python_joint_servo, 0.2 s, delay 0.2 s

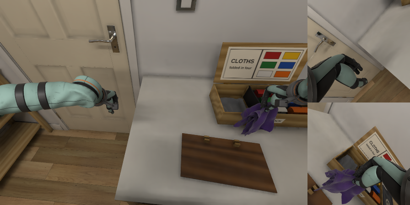R joints 52 86 -40 116 85 -77 68, 515 -341 190, 0 -6 -100, 100 3 0, 0, tips 11 30 104, 18 40 105, 7 43 106. L joints 76 70 -75 117 69 -76 96, 527 211 123, 0 0 -100, -100 2 0, 22, tips 13 -22 104, 18 -57 105, 3 -56 105. Torso joints 222. Base. Head 5 38. Camera 158 7 565, 68 7 -73, 9 -100 -1
right.servo_j([0.909, 1.507, -0.698, 2.027, 1.476, -1.342, 1.187])
right.gripper.move(0.000)
right.move_thumb(0.011, 0.030, 0.104)
right.move_index(0.018, 0.040, 0.105)
right.move_middle(0.007, 0.043, 0.106)
left.servo_j([1.331, 1.227, -1.308, 2.036, 1.213, -1.318, 1.673])
left.gripper.move(0.022)
left.move_thumb(0.013, -0.022, 0.104)
left.move_index(0.018, -0.057, 0.105)
left.move_middle(0.003, -0.056, 0.105)
torso.move(0.222)
base.move(0.000, 0.000, 0.000)
head.move(0.088, 0.664)

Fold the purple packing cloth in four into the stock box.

right.servo_j([0.863, 1.611, -0.667, 2.061, 1.515, -1.292, 1.249])
right.move_thumb(0.016, 0.057, 0.091)
right.move_index(0.016, 0.025, 0.096)
right.move_middle(0.004, 0.033, 0.099)
left.servo_j([1.331, 1.226, -1.308, 2.035, 1.213, -1.318, 1.672])
